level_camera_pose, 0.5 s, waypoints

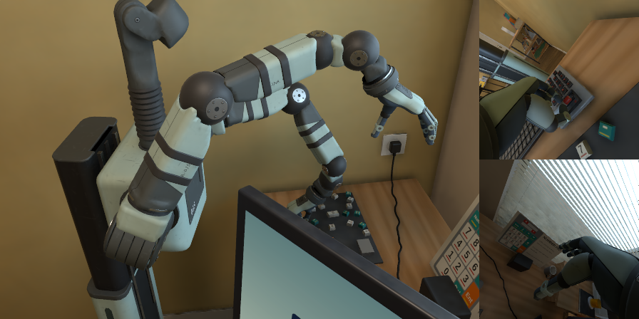R 291 501 803, 0 100 0, 99 0 -16, 81, tips 13 -10 103, 18 89 104, 3 90 105, -11 90 102. L 127 1027 1143, 1 100 1, 100 -1 5, 1, tips 15 -29 91, 15 -47 92, 5 -38 53, -8 -36 47. Base. Camera 1065, -3 56 83, 100 6 0
R573625451500600500599500484081t500500500i500500500m500500500r500500500 L532757536501600501600499505001t500500500i500500500m500500500r500500500 B500500500

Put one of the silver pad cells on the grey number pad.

R573625450500600500599500484081 L531757536501600501599499511000t501494497i501506496
